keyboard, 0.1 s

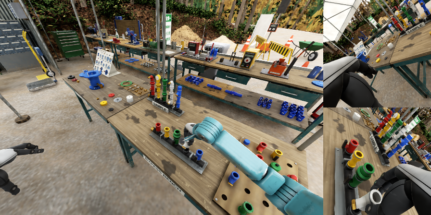R 135 499 372, -1 100 0, -5 0 100, 25, tips 15 28 124, 24 68 125, 6 68 125. L -431 391 181, -1 97 26, 3 26 -97, 96, tips 15 12 123, 21 -106 124, 4 -106 125. Base. Head -8 38. Camera 620, 0 61 79, 100 0 0

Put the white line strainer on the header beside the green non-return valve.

R> d1 f5 x14
